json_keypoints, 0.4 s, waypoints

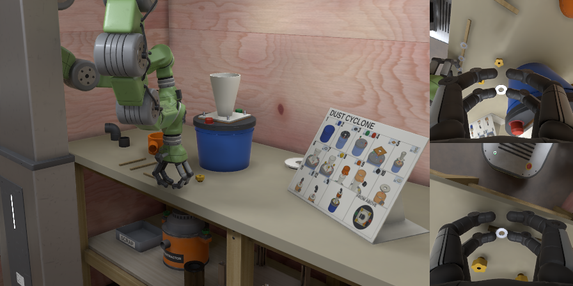R 347 -17 5, 0 0 -100, -34 94 0, 15, tips 18 -15 131, 18 16 131, -18 17 130, -18 -16 130. L 477 127 157, 8 -16 -98, 91 41 0, 11, tips 18 14 131, 18 -13 131, -18 -15 131, -18 15 131. Base. Camera -667 -1256 594, 67 69 -27, 72 -70 0
{"right": {"points": [346.8, -17.0, 125.0, 352.9, -33.1, 4.9, 341.1, -0.1, 5.0], "thumb": [18.4, -15.5, 130.8], "index": [18.4, 15.6, 130.7], "middle": [-18.4, 16.8, 130.3], "ring": [-18.4, -16.2, 130.3]}, "left": {"points": [468.1, 146.1, 275.6, 491.4, 133.5, 157.5, 463.0, 120.7, 157.4], "thumb": [18.4, 13.7, 130.8], "index": [18.4, -13.4, 130.5], "middle": [-18.4, -15.1, 131.1], "ring": [-18.4, 15.3, 131.1]}, "base": [0.0, 0.0, 0.000]}

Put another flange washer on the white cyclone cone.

{"right": {"points": [346.5, -16.7, 123.4, 350.1, -27.3, 3.4, 342.4, -5.9, 3.4], "thumb": [18.4, -11.3, 128.2], "index": [18.4, 6.9, 127.1], "middle": [-18.4, 8.5, 126.7], "ring": [-18.4, -8.0, 126.7]}, "left": {"points": [468.3, 146.1, 275.6, 491.5, 133.4, 157.5, 463.2, 120.8, 157.4], "thumb": [18.4, 13.8, 130.7], "index": [18.4, -13.7, 130.7], "middle": [-18.4, -1.6, 123.6], "ring": [-18.4, 1.3, 123.1]}}
